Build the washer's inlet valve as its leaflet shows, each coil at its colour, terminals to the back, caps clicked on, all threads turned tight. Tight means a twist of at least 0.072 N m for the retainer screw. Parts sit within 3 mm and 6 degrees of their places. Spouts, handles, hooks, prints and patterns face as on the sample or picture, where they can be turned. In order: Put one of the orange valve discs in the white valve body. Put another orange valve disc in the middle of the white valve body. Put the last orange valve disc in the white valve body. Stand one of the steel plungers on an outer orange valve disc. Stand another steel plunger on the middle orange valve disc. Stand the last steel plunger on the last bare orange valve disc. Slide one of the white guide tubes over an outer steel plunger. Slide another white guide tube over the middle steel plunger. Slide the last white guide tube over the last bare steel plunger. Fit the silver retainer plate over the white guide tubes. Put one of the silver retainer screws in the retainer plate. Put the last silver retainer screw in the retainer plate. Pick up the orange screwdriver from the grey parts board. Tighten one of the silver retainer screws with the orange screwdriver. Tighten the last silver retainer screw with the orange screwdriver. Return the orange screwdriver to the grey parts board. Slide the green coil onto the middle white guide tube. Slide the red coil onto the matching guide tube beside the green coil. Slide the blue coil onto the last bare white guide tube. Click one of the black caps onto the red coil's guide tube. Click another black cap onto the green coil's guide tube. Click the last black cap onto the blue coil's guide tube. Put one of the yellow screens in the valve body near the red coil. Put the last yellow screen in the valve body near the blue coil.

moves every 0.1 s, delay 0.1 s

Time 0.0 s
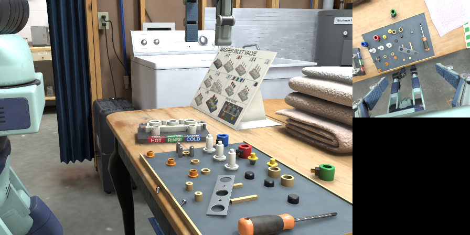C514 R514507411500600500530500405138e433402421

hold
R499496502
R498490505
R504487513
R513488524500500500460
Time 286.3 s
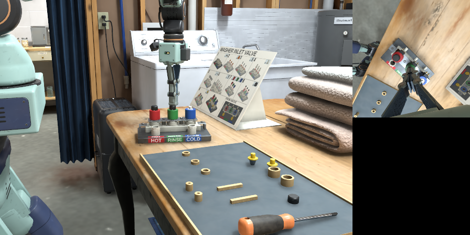C514 R497557530499600500540501592000e480441457

R499502500500500500500
hold
R499501499
R498498498500500501500
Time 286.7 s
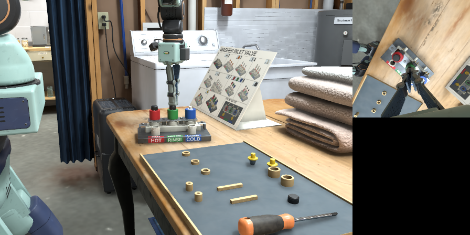C514 R496557530499600500540501592005e480440457

R498497498501500501525
R499497499
hold
R500500500
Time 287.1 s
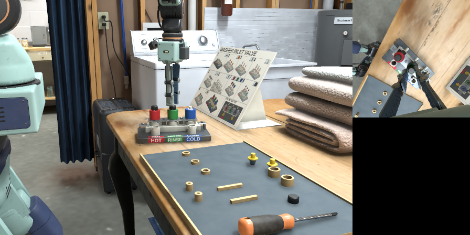C514 R496556529499600501540500592031e480439456

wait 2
R500502500
R500504500
R500506500
R500506500
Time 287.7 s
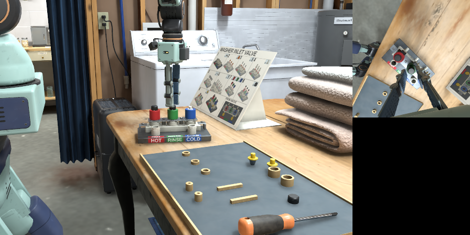C514 R496557529498600501540500592031e481440456

R500505500
hold
hold
R500500500500500500483
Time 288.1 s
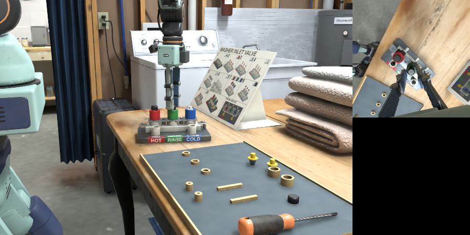C514 R496559529499600501540500592031e481441456

hold
hold
hold
hold
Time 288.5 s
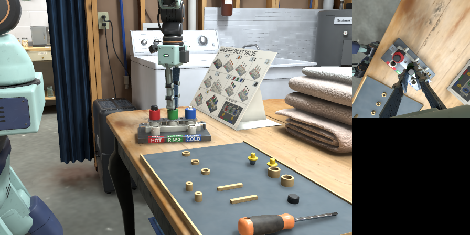C514 R496559529498600500540500592021e481441456

hold
R500500500500500500492
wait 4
R500499500
hold
R500498500
hold
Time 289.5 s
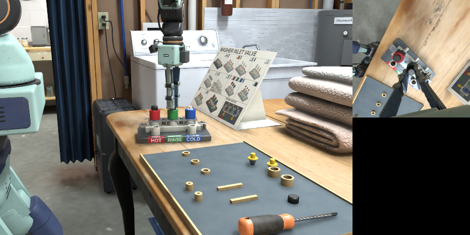C514 R496559529498600500540500592020e481441456

hold
R500499500
R500500500500500500510
R500500500500500500509
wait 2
R499499500
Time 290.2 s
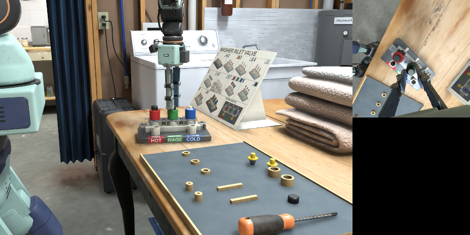C514 R496559529498600500540500592030e481441457

R500493500
R501486497
R507481487
R513480475500500500506
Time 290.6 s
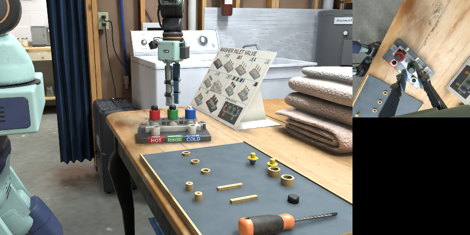C514 R497553527499600500540500592030e480437453

R519485463
R523491455
R525495452
R525497451
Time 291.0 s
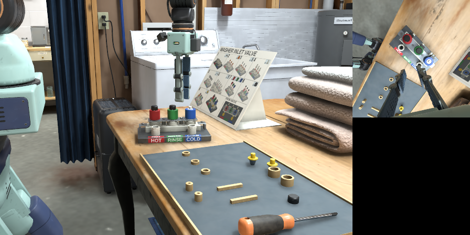C514 R507548509499600501540500592036e480431439

R525499452
R525499452499500500500
R525500452
R525500453
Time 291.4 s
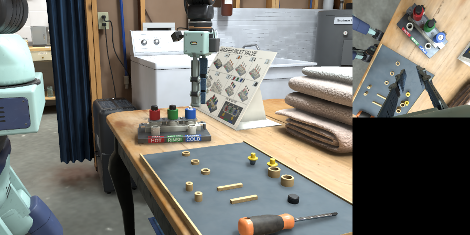C514 R518548488499600501540500592036e480429425

R525500453
R525500451
R525500451
R525501453
